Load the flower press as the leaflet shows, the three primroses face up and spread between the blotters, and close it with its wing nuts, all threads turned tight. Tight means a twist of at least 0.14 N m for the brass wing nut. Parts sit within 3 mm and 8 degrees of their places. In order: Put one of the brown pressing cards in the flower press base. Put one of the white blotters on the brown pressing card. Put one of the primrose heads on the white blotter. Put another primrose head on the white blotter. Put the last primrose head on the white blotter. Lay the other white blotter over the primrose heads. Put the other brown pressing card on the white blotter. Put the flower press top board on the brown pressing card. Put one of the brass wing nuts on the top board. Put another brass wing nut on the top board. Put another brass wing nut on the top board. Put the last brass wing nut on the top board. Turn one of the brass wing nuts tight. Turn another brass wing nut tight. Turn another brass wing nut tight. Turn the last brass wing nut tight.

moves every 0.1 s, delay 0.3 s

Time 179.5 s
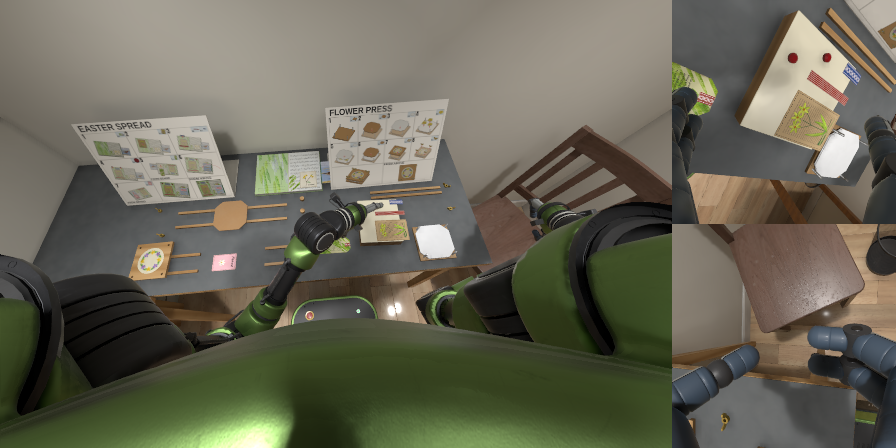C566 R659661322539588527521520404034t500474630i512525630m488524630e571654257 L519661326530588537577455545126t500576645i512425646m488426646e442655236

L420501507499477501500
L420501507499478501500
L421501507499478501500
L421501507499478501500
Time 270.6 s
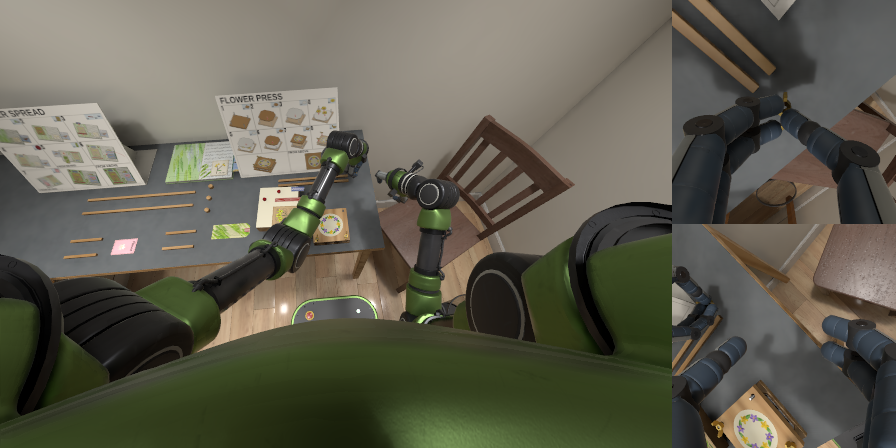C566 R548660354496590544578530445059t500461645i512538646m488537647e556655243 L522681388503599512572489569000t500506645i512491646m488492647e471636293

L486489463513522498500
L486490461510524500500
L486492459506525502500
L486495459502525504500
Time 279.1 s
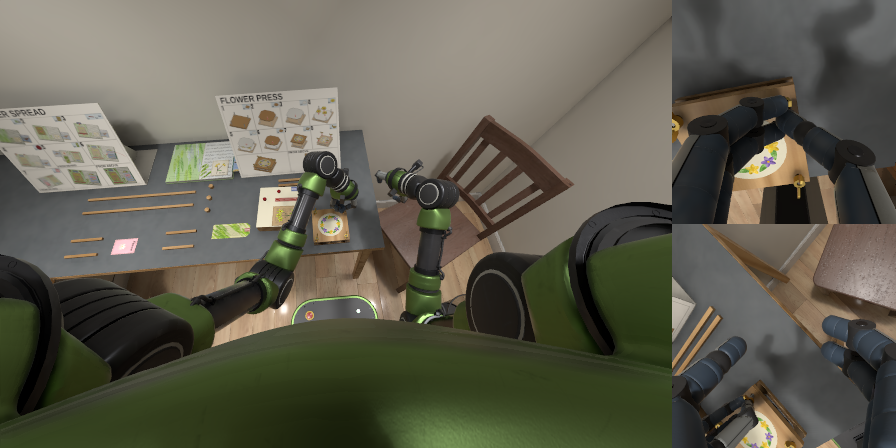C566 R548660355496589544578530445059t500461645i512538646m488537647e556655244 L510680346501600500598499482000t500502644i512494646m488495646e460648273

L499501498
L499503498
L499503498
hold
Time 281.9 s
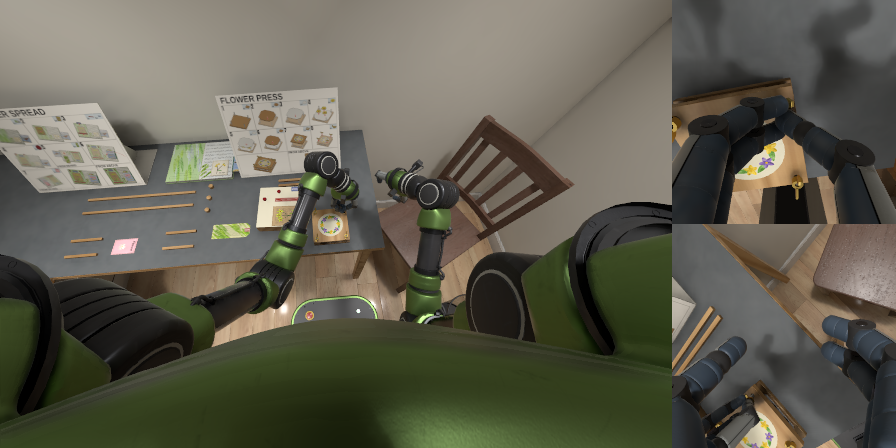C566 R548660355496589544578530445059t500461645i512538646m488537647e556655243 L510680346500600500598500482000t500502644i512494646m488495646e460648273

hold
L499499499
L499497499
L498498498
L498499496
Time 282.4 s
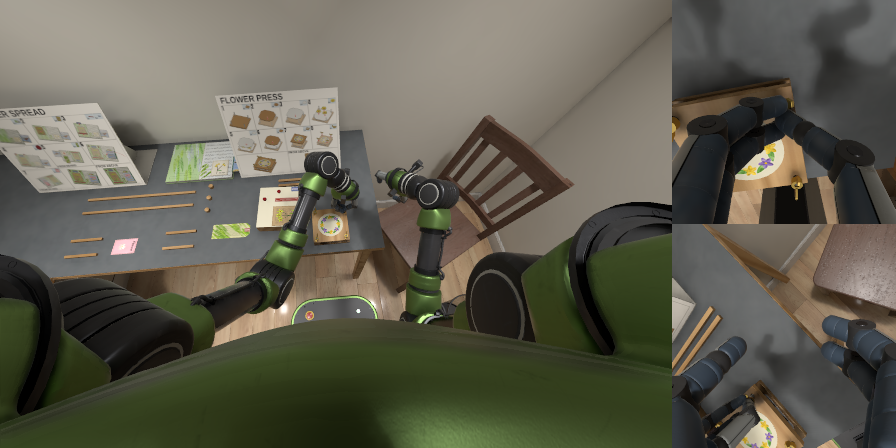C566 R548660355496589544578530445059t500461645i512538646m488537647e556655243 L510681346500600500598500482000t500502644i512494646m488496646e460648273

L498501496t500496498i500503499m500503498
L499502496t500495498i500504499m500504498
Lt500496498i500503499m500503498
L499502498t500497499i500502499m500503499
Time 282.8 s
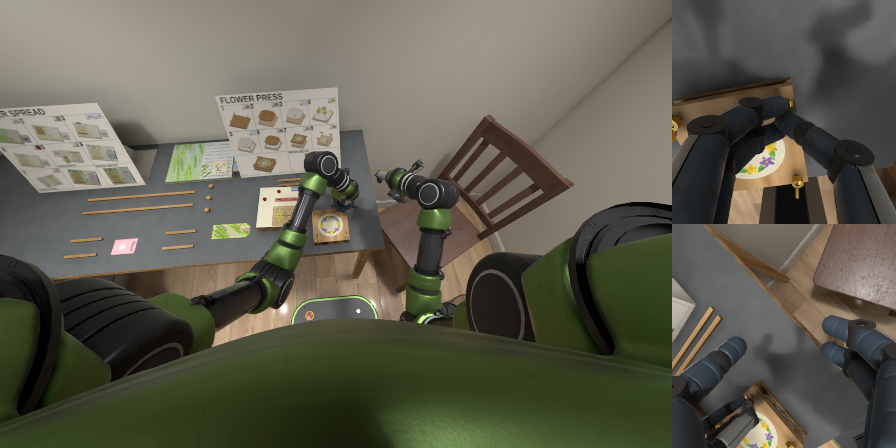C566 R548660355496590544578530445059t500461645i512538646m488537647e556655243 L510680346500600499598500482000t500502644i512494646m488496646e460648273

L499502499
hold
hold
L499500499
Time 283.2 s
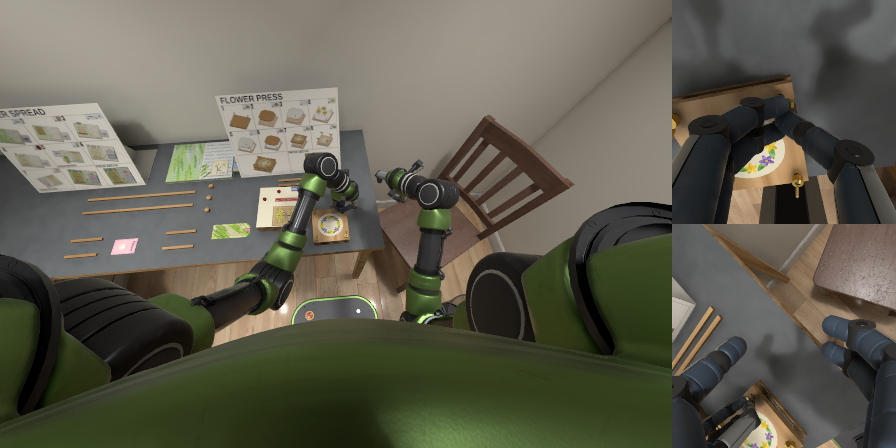C566 R548660355496589544578530445059t500461645i512538646m488537647e556655243 L510680345500600500598500482000t500502644i512495646m488495646e460649272

L499498499
L498498501
L498499504
L498501504
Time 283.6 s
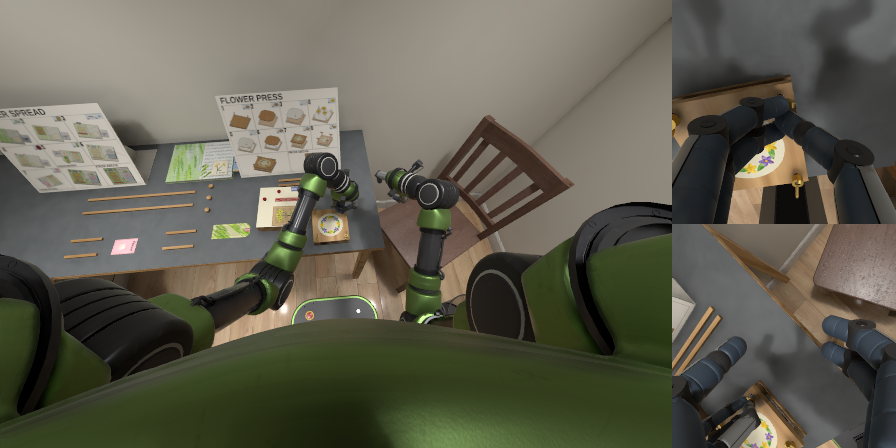C566 R548660355496589544578530445059t500461645i512538646m488537647e556655244 L510680345500600500598500482000t500502644i512494645m488495646e460649272

L499502503
L499503501
hold
hold
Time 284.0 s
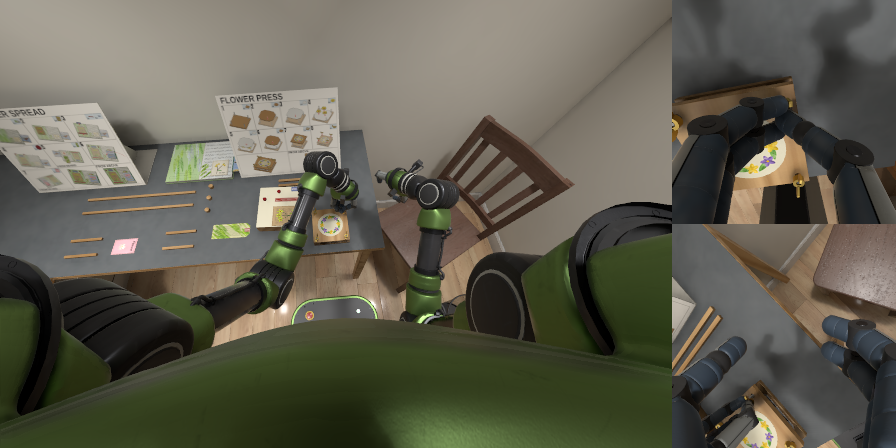C566 R548660355496589544578530445059t500461645i512538646m488537647e556655243 L510680346500600499598500482000t500502644i512494646m488495646e460648273

L499500500
L498499500
L498499497
L498499495
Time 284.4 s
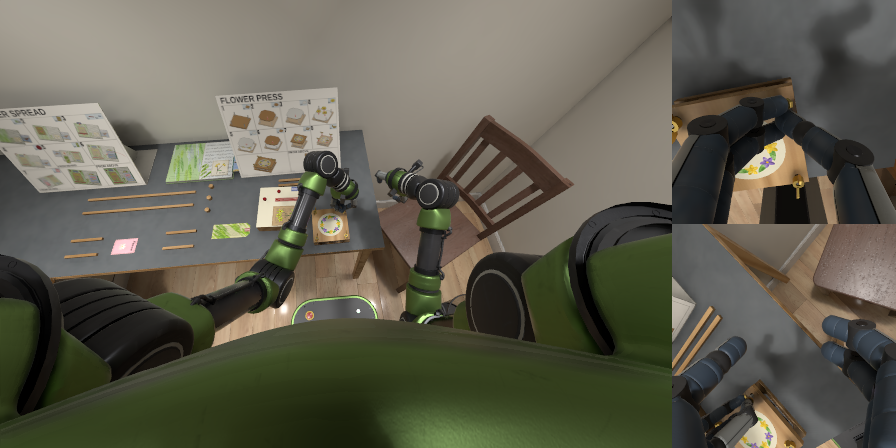C566 R548660355496589544578530445059t500461645i512538646m488537647e556655244 L510680347500600499598499482000t500502644i512494646m488495646e460648274

L498501494
L499503495t500496498i500503499m500504498
L499503497t500495498m500505498
Lt500496498m500504498
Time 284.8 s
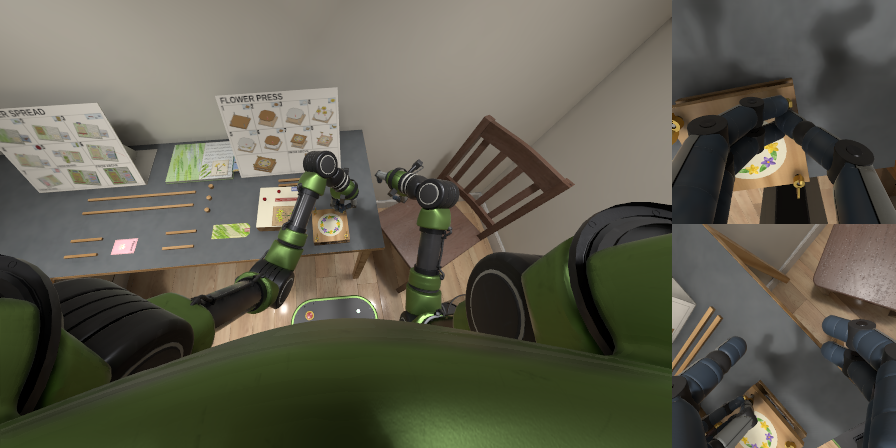C566 R548660355496590544578530445059t500461645i512538646m488537647e556655243 L510680346500600499598500482000t500502645i512494646m488495646e460648273

Lt500497499i500502500
Lm500503499
hold
Li500502499
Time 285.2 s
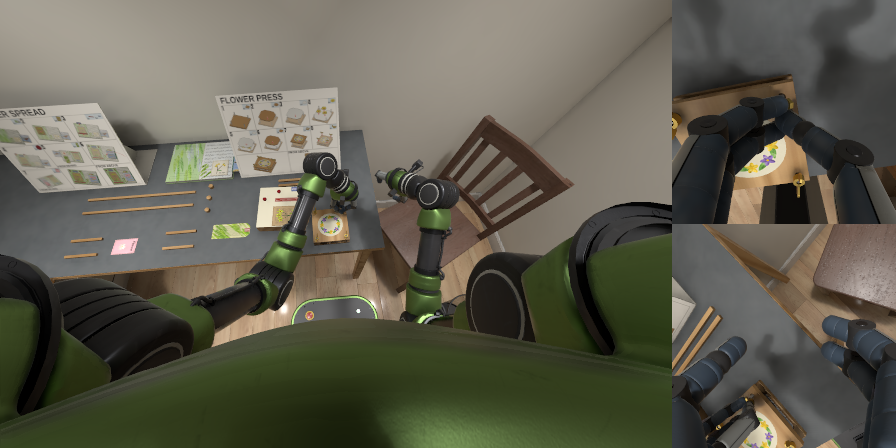C566 R548660355496589544578530445059t500461645i512538646m488537647e556655244 L510680345500600500598500482000t500502644i512494646m488495646e460649272

hold
L498500499
L498498499
L498498501
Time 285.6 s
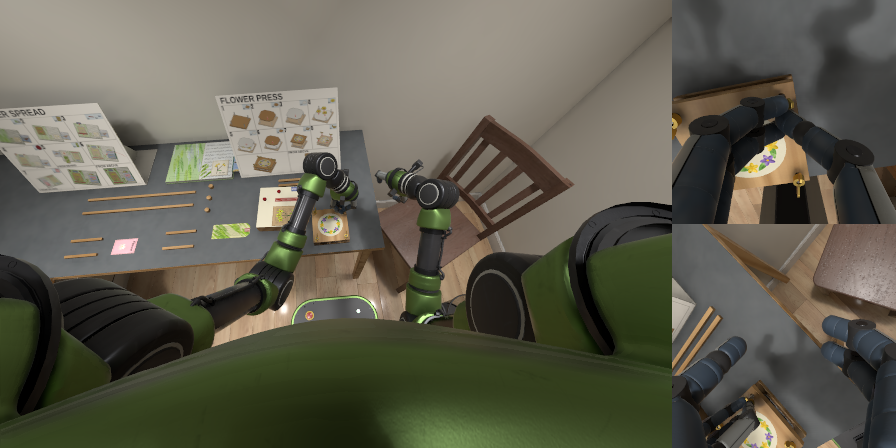C566 R548660355496589544578530445059t500461645i512538646m488537647e556655244 L510680345500600500598499482000t500502644i512495646m488495646e460649272

L498499503
L499501504t500496498m500504498
L499503503i500503499
Lt500495498m500505498
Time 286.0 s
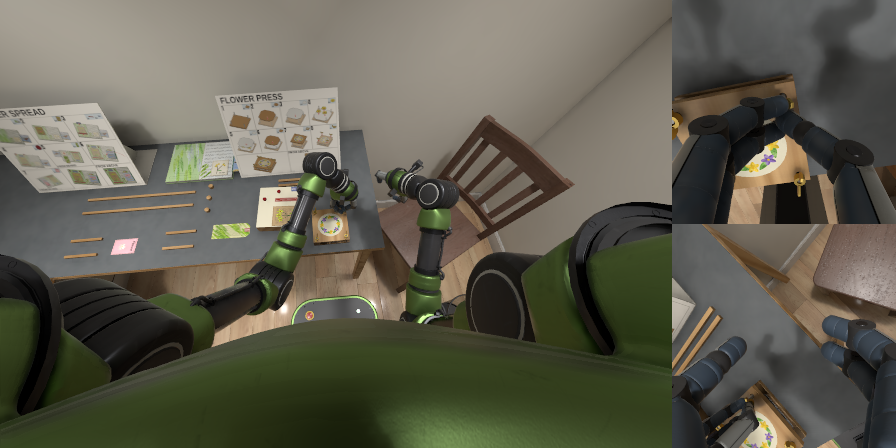C566 R548660355496590544578530445059t500461645i512538646m488537647e556655243 L509680345500600500598500482000t500502645i512495646m488495646e460649272

Lt500494497i500504498m500505498
Lt500495498i500503499m500504498
Lt500496499i500502499m500503499
hold
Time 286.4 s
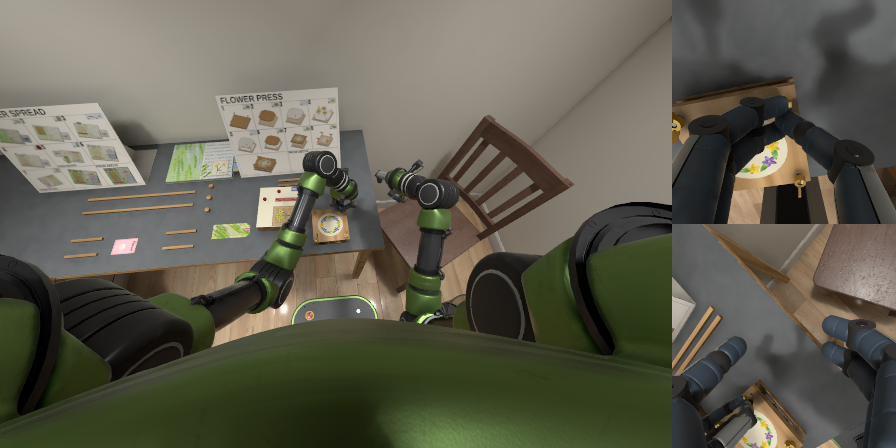C566 R548660355496589545578530445059t500461645i512538646m488537647e556655244 L509680346500600499598499482000t500502644i512494646m488496646e460648273

hold
L499501500
L498500500i500503499
L498500498
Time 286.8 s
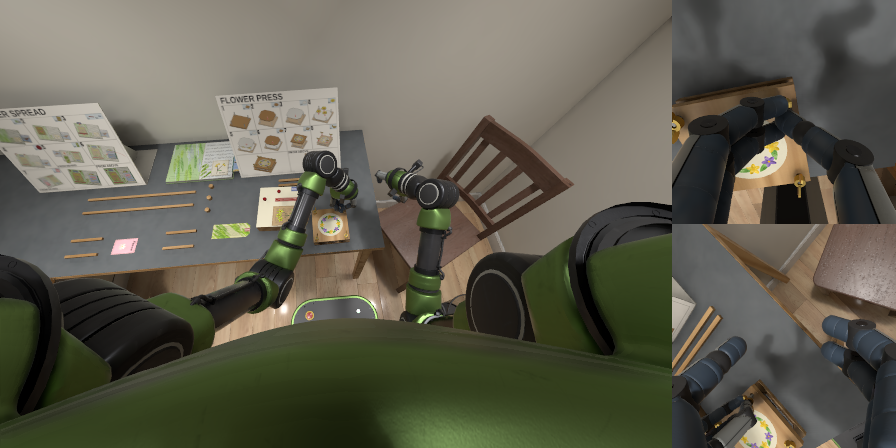C566 R548660355496589544578530445059t500461645i512538646m488537647e556655244 L509680347501600499598499482000t500502645i512494646m488495646e460648274

L498500496t500496498m500504498
L498502496t500495498i500504499m500505498
L499504496t500494497i500505498m500506498
Lt500493497
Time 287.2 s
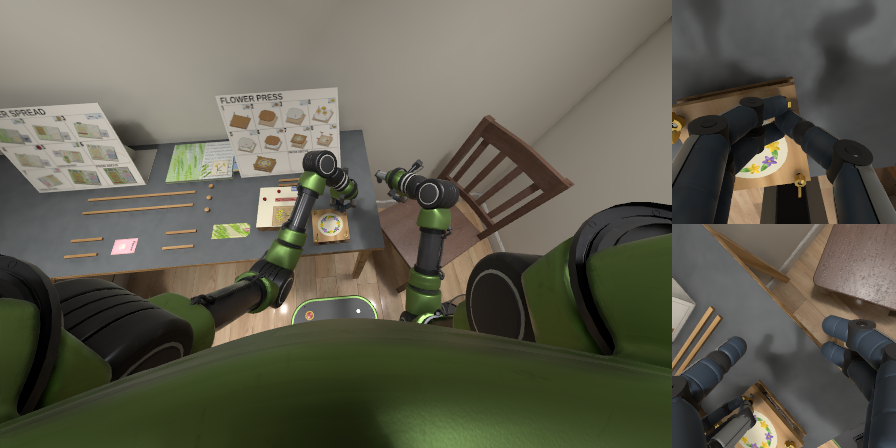C566 R548660355496590544578530445059t500461645i512538646m488537647e556655244 L509680346500600499598499482000t500502645i512494646m488495646e460648273

Lt500493496i500506497m500507497
hold
Li500505498
L498503498t500493497
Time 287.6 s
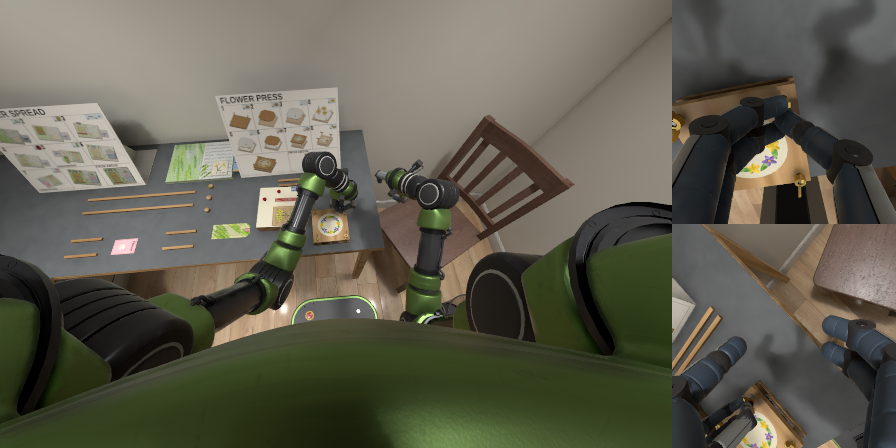C566 R548660355496589544578530445059t500461645i512538646m488537647e556655243 L509680346501600500598499482000t500501645i512494646m488496647e460649272

hold
hold
L498501498
L498499498
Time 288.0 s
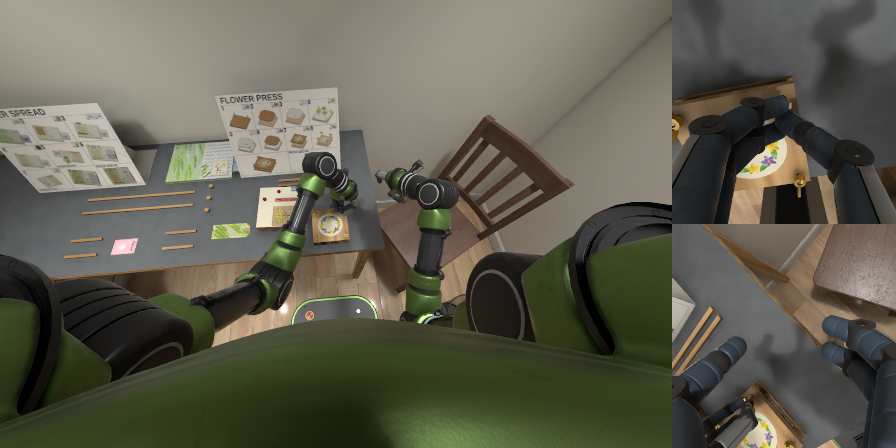C566 R548660355496590544578530445059t500461645i512538646m488537647e556655243 L509680346501600500598499482000t500502644i512495646m488496646e460649272

L498499499
L498500500
L498502501
L499503500
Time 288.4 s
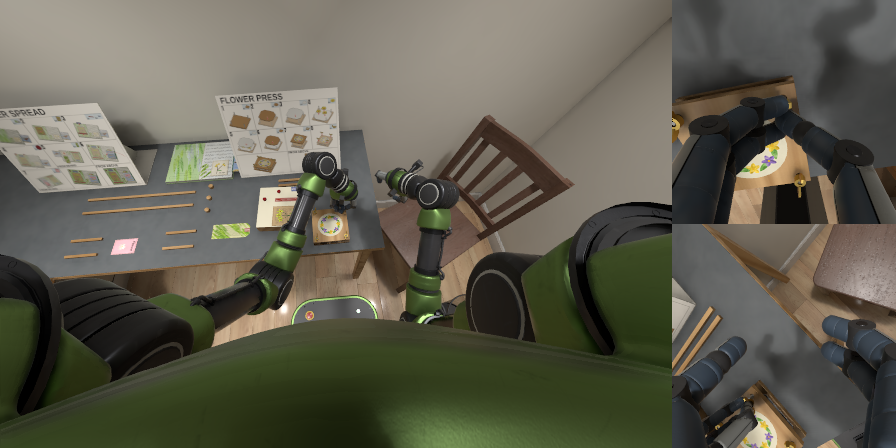C566 R548660355496590544578530445059t500461645i512538646m488537647e556655243 L509680346501600500598499482000t500502644i512495646m488496646e460649272

L499504500
hold
hold
hold
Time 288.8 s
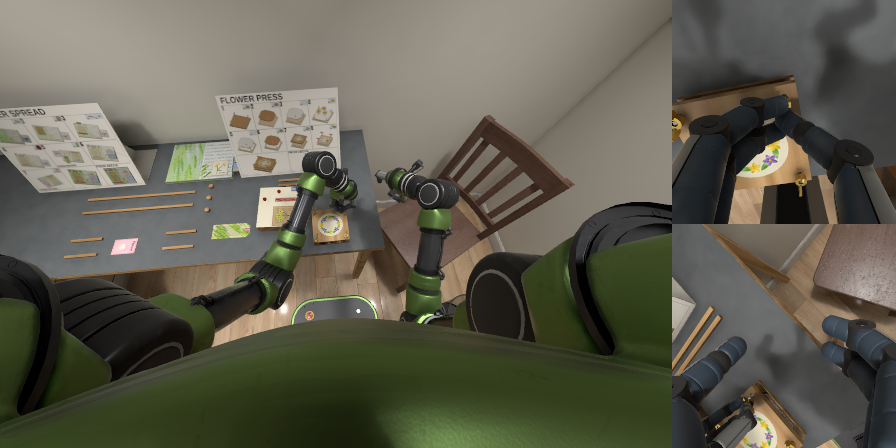C566 R548660355496589545578530445059t500461645i512538646m488537647e556655244 L509680346500600500598499482000t500502645i512495646m488496646e460649273

L498503500499500499500
L497503500499500496500
L497503501499500495500
L497503501499500494500
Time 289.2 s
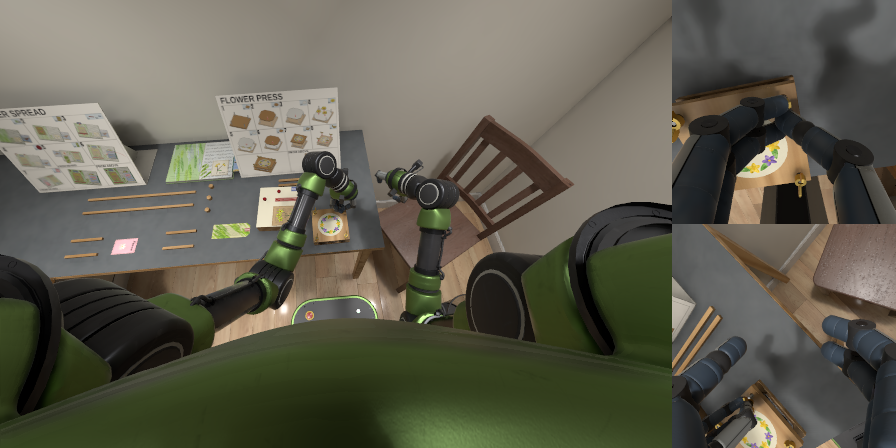C566 R548660355496589544578530445059t500461645i512538646m488537647e556655244 L509680346501600500598499482000t500502644i512495646m488496646e460649273

L497503501499500494500
L497503501499500494500
L497503501499500494500
L498503500499500494500
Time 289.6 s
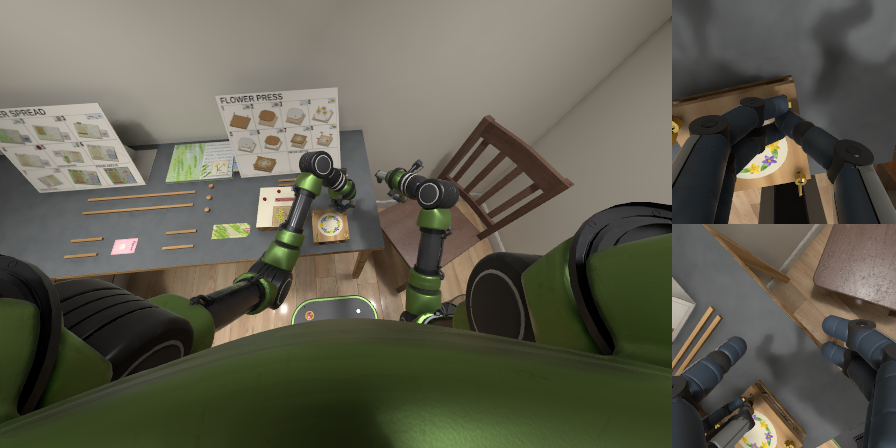C566 R548660355496589544578530445059t500461645i512538646m488537647e556655244 L509680346505600498598495481000t500502644i512495646m488496646e459649273

L498503501499499494500
L498503501499499494500
L498503501499499495500
hold
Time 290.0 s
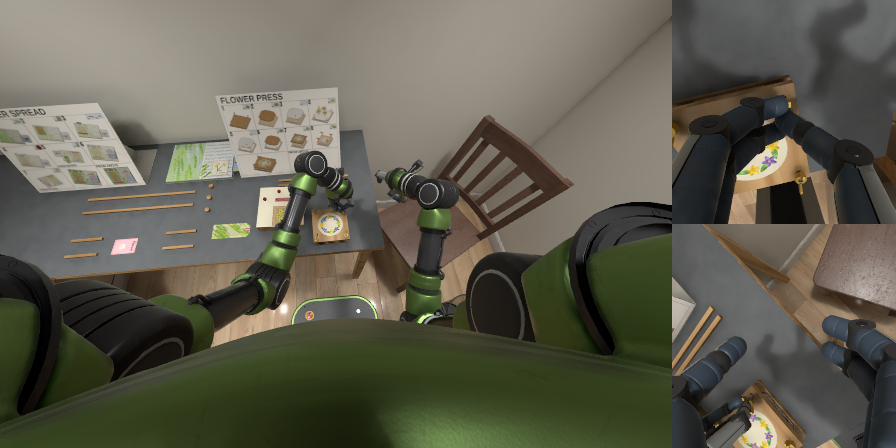C566 R548660355496589544578530445059t500461645i512538646m488537647e556655244 L509680346512599497597488481000t500502644i512495646m488496646e458649273

hold
hold
hold
L499502500500500498500
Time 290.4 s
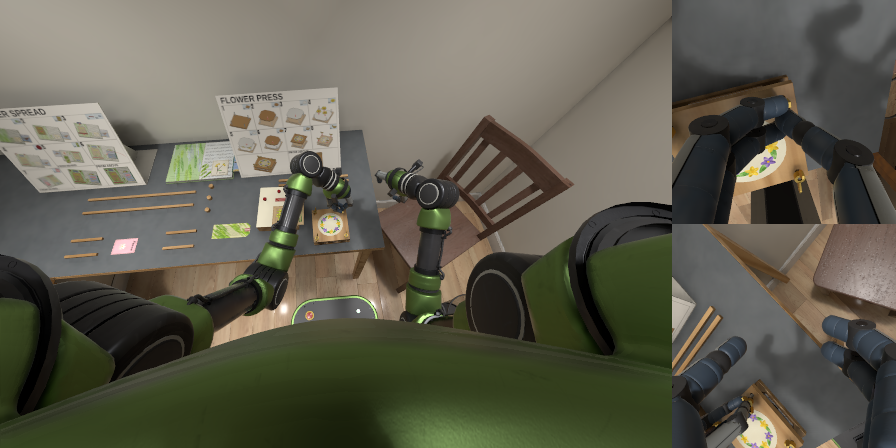C566 R548660355496589545578530445059t500461645i512538646m488537647e556655244 L508680347517598496597482482000t500502644i512495646m488496646e457649272

L499502501500500496500
L499503501499500495500
L498503501499500494500
L499503501499500493500
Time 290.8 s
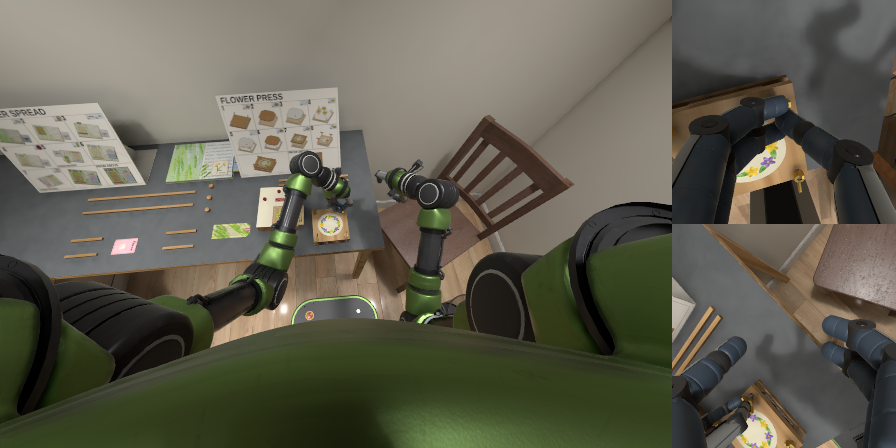C566 R548660355496589544578530445059t500461645i512538646m488537647e556655244 L508680347518598496597481482000t500502644i512495646m488496646e456649272

L498503501499500493500
L499503501499500493500
L499503501499500493500
L499503502499500493500
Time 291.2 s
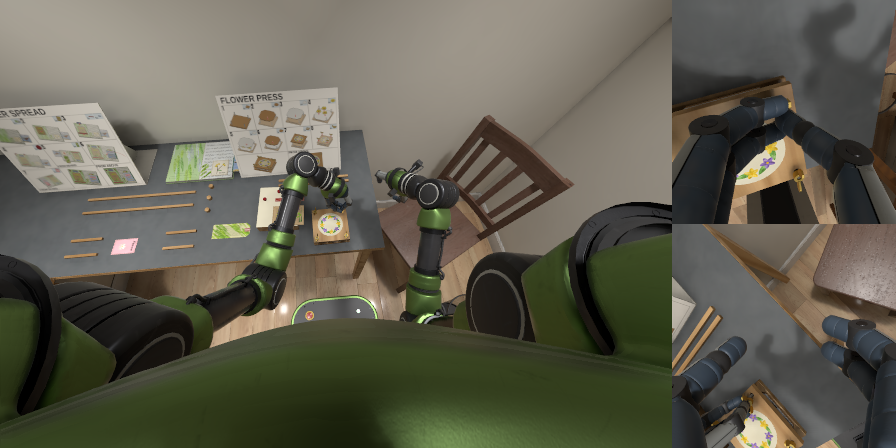C566 R548660355496589544578530445059t500461645i512538646m488537647e556655244 L508680347524597495595475482000t500502644i512495646m488496646e455649272

L499503502499500493500
L499503502499499493500t500496498i500503499m500504498
L499503501499499494500
Lt500495498i500504499
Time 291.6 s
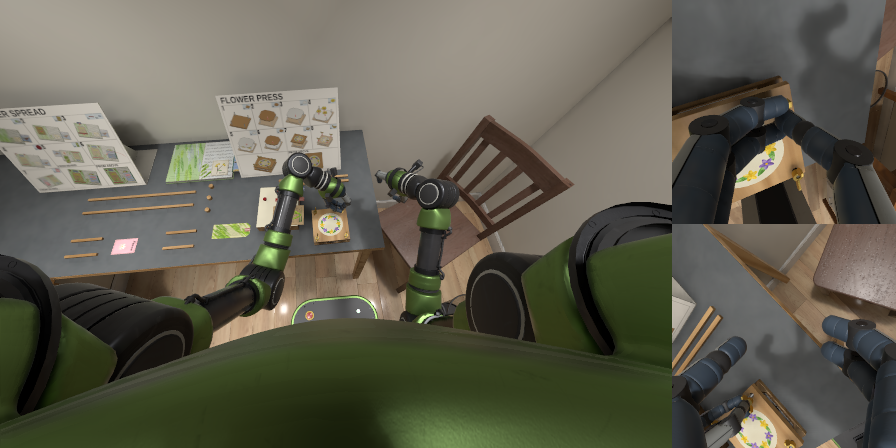C566 R548660355496589545578530445059t500461645i512538646m488537647e556655244 L508680347532595493593468482000t500501644i512495646m488496646e454650272

Lt500496499i500503499
L500502500500500499500
hold
Lt500496498
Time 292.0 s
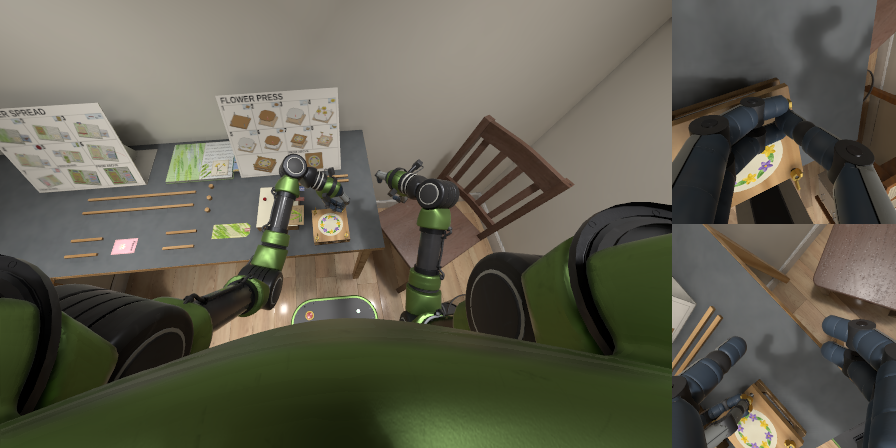C566 R548660355496589544578530445059t500461645i512538646m488537647e556655244 L508681348538592492591461483000t500502644i512495646m488496646e453650272

hold
hold
L500502500500500499500
L500502500500500498500
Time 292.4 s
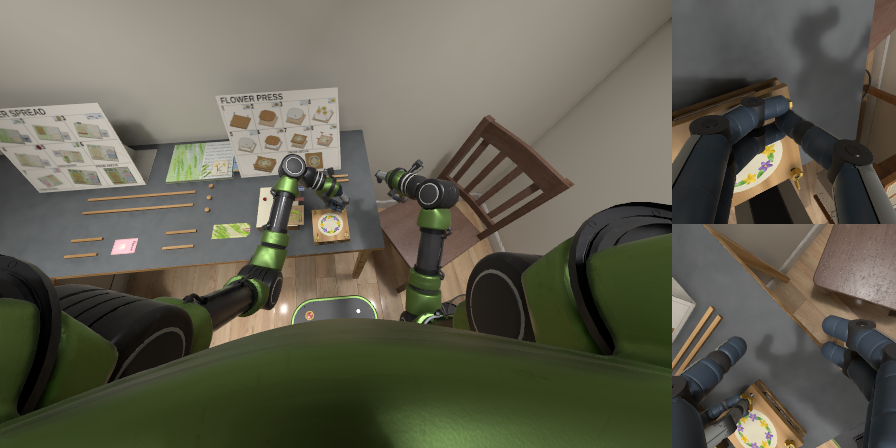C566 R548660355496589544578530445059t500461645i512538646m488537647e556655244 L508681348539592492590460483000t500502645i512495646m488496646e453650272

L500502501500500497500
L501502501500500497500
L501503501499500497500
L501503501499500497500
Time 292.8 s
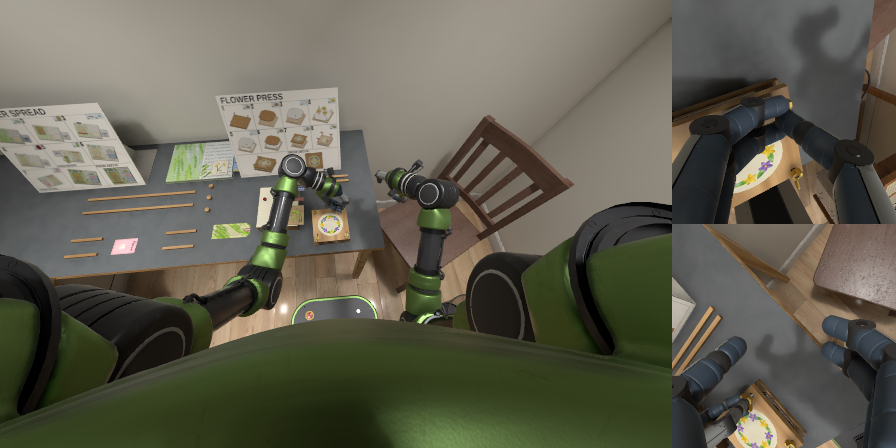C566 R548660355496589544578530445059t500461645i512538646m488537647e556655244 L508681348540591492590460483000t500502644i512495646m488496646e453650272

L500502501499500497500
L500499500500500497500t500495498
Lt500494497i500504498m500505498
Lt500497499i500502499m500503499
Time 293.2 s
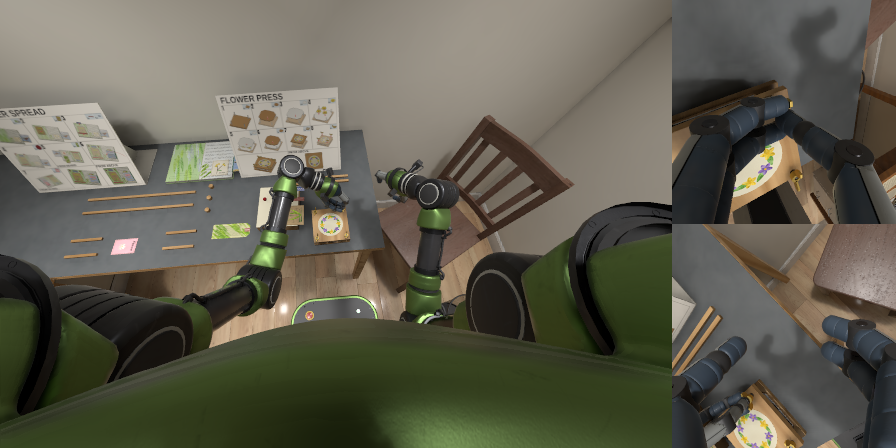C566 R548660355496590544578530445059t500461645i512538646m488537647e556655243 L508681348543590491589457484000t500502644i512495646m488496646e453650272

Lt500496499i500503499m500504499
Lt500498499i500502499m500503499
Lt500502500i500499500m500501499
hold
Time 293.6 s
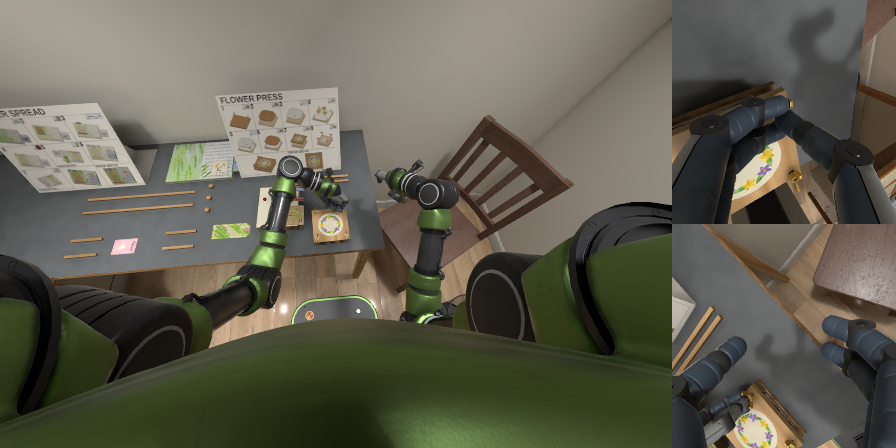C566 R548660355496589544578530445059t500461645i512538646m488537647e556655243 L508681348545589491587454484000t500502644i512495646m488496646e452650272

Lt500500499i500501500m500502499
Lt500497499i500503499m500504499
Lt500496498i500504498m500505498
L500501499t500496498i500504498
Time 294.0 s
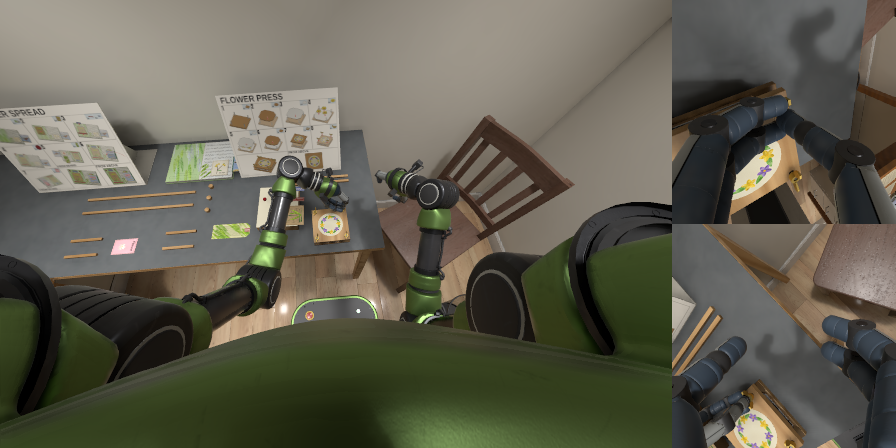C566 R548660355496590544578530445059t500461645i512538646m488537647e556655243 L508681348545589491587454484000t500503645i512494646m488496646e452650272

L500502499
Lt500495497i500505498m500506497
L500502499t500497499i500502499m500503499
Lt500496499
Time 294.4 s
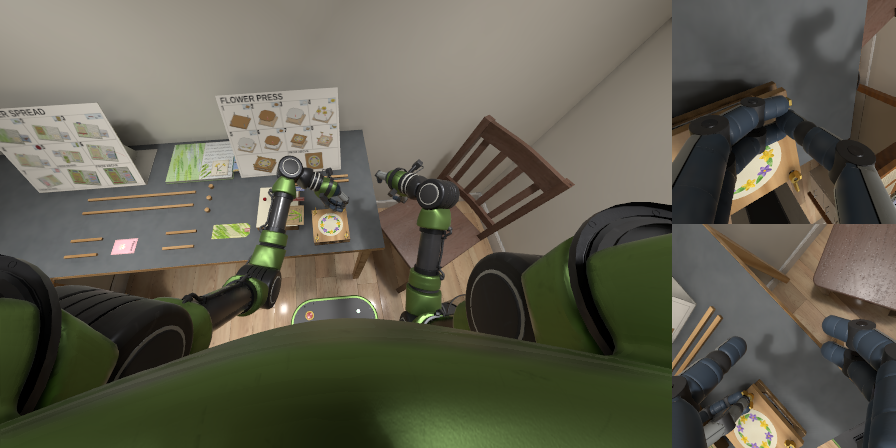C566 R548660355496590544578530445059t500461645i512538646m488537647e556655243 L508681348545589491587454484000t500502644i512495646m488496646e452650272

L500501499t500495499
hold
hold
Lt500496498i500503499m500504498
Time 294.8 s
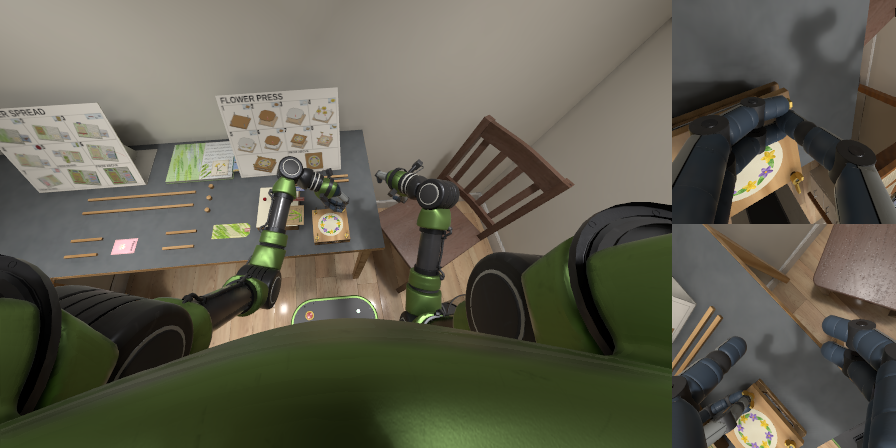C566 R548660355496590544578530445059t500461645i512538646m488537647e556655243 L508682348545589491587454484000t500502644i512495646m488496646e452650272

Lt500500499i500501500m500502499
Lt500504501i500498501m500499500
Lt500512501i500489501m500491500
Lt500513501i500490500m500489500
Li500493500m500491500
Li500498500
hold
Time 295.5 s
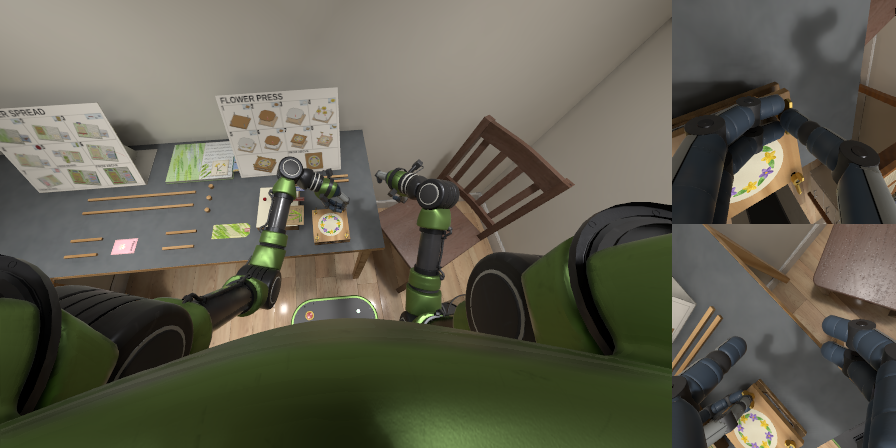C566 R548660355496590544578530445059t500461645i512538646m488537647e556655243 L508682348545589491587454484001t500509645i512489647m488492646e452650271

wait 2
R493504497497497499500 L499491499
R487509494494493498500 L498483499502499501500t500504500i500496500m500496500
R479514492490488496500 L494479498507497505500t500513500i500488500m500487500
R474517490487486495500 L489481497512495509500t500520500i500480500m500480500
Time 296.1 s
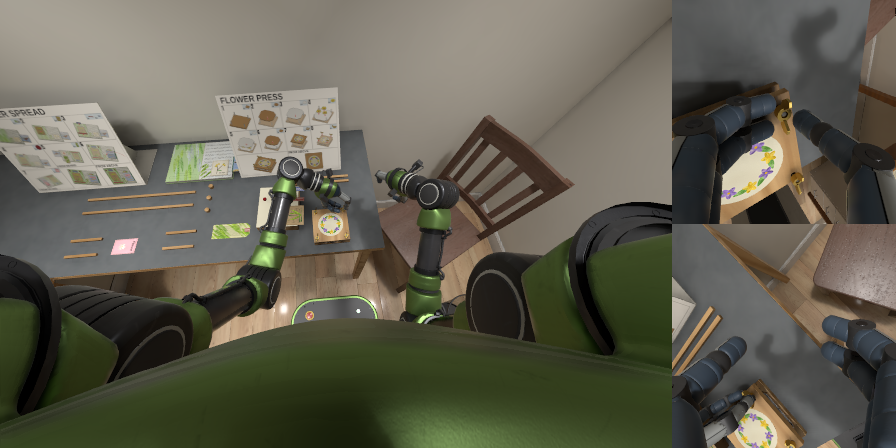C566 R548660355496590544578530445059t500461645i512538646m488537647e556655243 L508682348545589491587454484014t500516646i512485647m488485647e452650271

R471519489485484495500 L486486495516494511500t500525500i500475500m500475500
R470519488484484495500 L484490495518493513500t500526500i500473500m500473500
R470519488484483495500 L482492494519493513500m500481500
R470519488484483495500 L480493494518492514500
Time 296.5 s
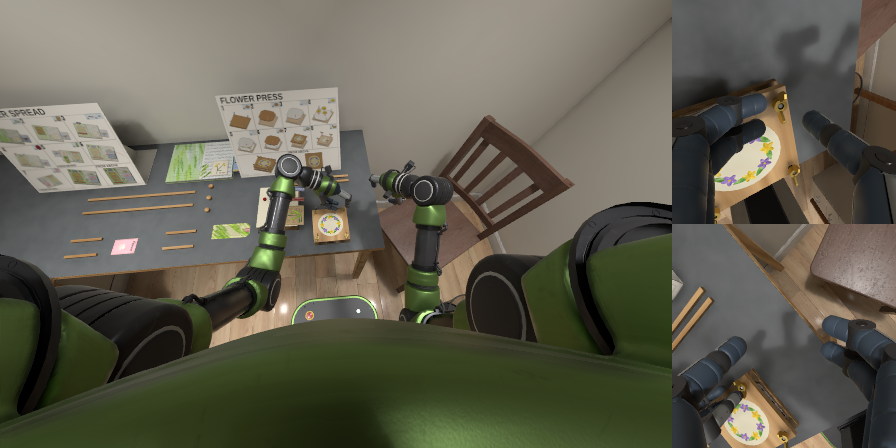C566 R543664353495593536584523451059t500461645i512538646m488537647e557655246 L507677348541591497589459483035t500527646i512475647m488475647e452650269

R470520488484483495500 L475494494517491514500
R470519489485483495500 L470495494514490514500
R473517490486485495500 L464496494505490514500
R478514492489488496500 L459498495496489513500
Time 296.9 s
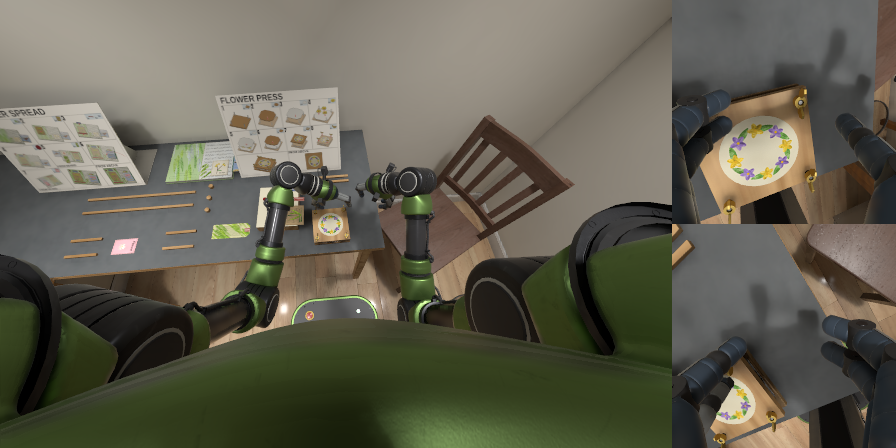C566 R534670349496598519592511463059t500461645i512538646m488537647e557655254 L501675347528594517595475484086t500552646i512449647m488449647e451653260

R486509494493492498500 L459500496488489513500
L460502497484489514500
R497502498498498500500 L462503497482490514500
R499500499 L465502497482490514500
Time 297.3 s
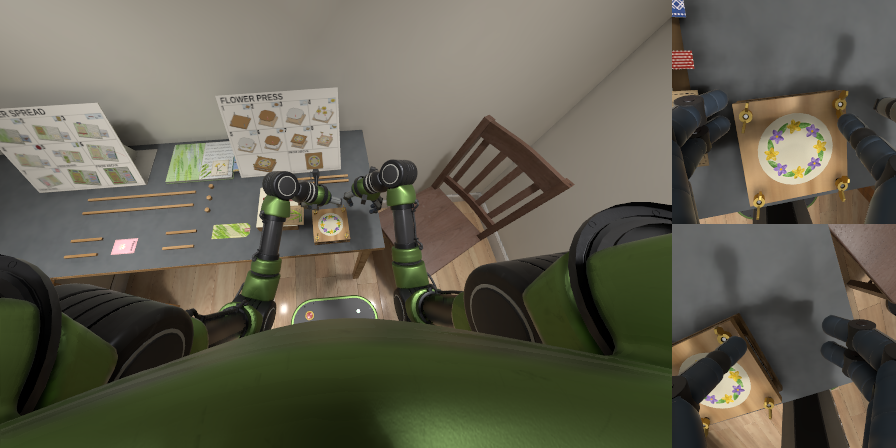C566 R525676346500600504598501478059t500461645i512538646m488537647e555654261 L491674346512595528599490492088t500553646i512448647m488448647e450654253

L469502497484491513500
L474501497487492511500
L483500498
L491500498495497504500
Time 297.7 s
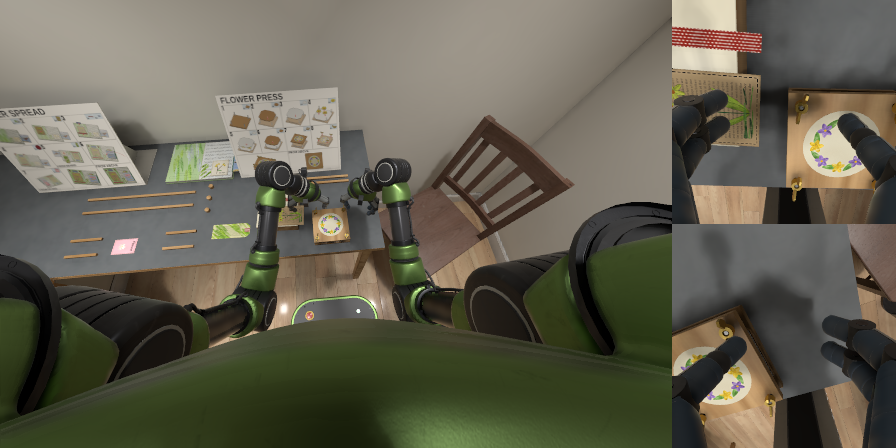C566 R523678345500600500598500482059t500461645i512538646m488537647e555654262 L478675345496599511600504504088t500553646i512448647m488448647e450653259

hold
hold
hold
L500505498500501500500
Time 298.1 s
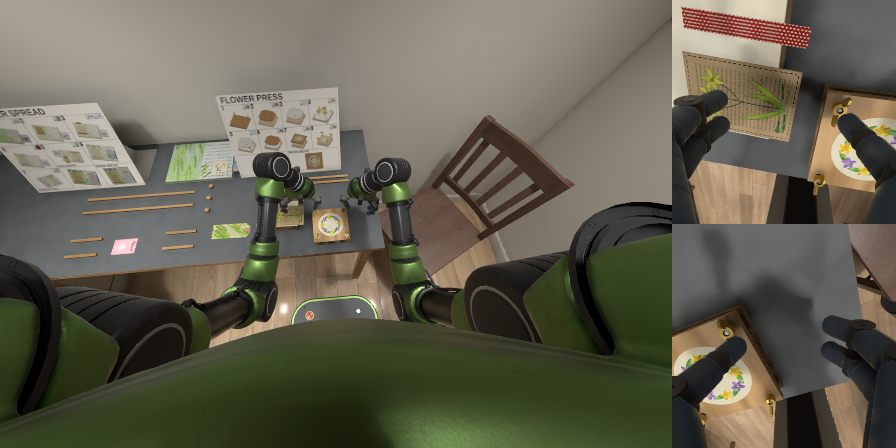C566 R523678345500600500598500482059t500461645i512538646m488537647e555654263 L471675344486599499599514510088t500553646i512448647m488448647e450652264

L500511498
L500516498
L500517499
L500517499
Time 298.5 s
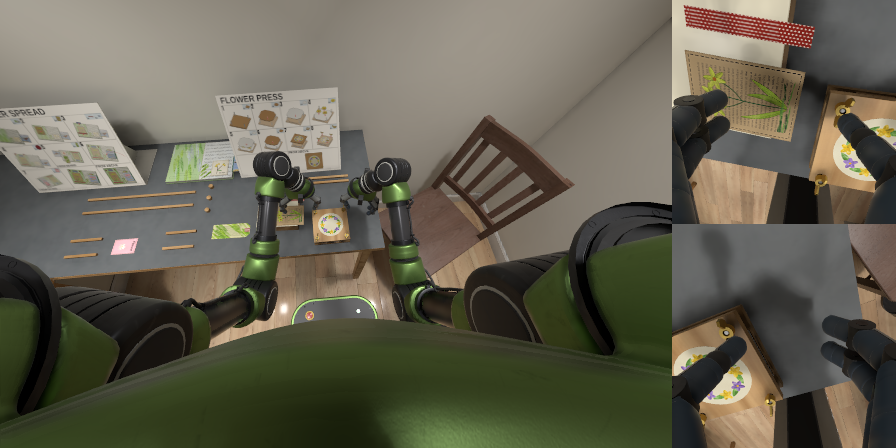C566 R523678345500600500598500482059t500461645i512538646m488537647e555654263 L471676344485599498598515510088t500553646i512448647m488448647e450652265

L500517499
L499520499500500501500t500501500
L498523499
hold
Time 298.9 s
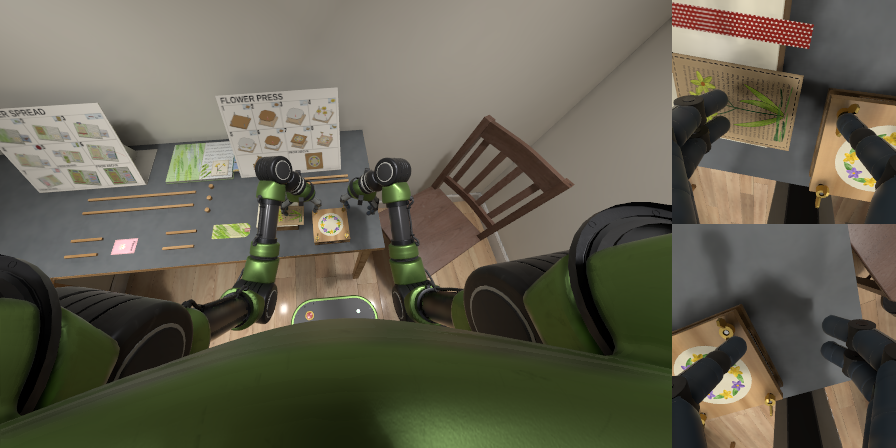C566 R523678345500600500598500482059t500461645i512538646m488537647e555654263 L471680344486599499599514509087t500552646i512448647m488448647e450652263

Lt500504501
hold
L498520498t500505502
Lt500506502
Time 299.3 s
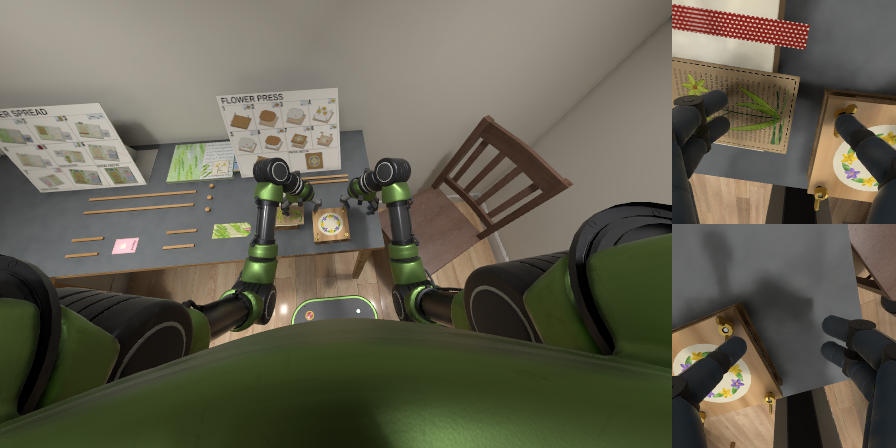C566 R523678346500600500598500482059t500461645i512538646m488537647e555654264 L472681345491600500599509509085t500550644i512448647m488448647e450653264

hold
R500501501 Lt500507502
R500506502
R500511502 Lt500508502
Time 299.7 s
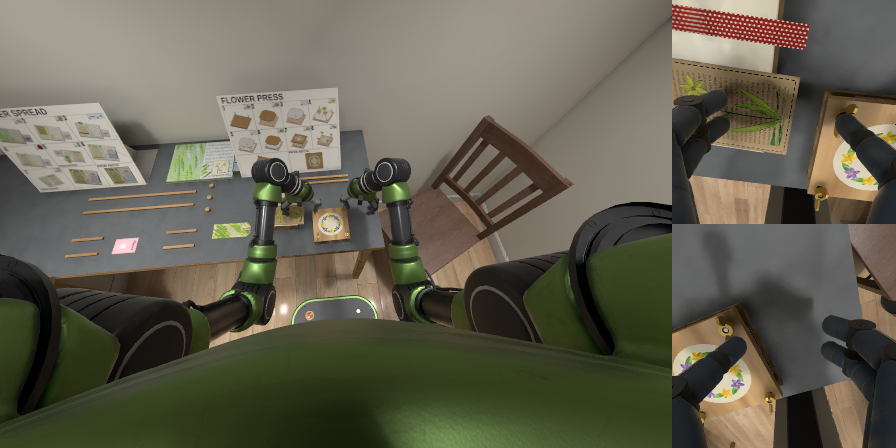C566 R523678346500600500598500482059t500461645i512538646m488537647e555654264 L472681345492600501599507509085t500550644i512448647m488448647e449653263

R501516502 Lt500508502
R500516501
R496512496 Lt500509502
R490507491 Lt500509501
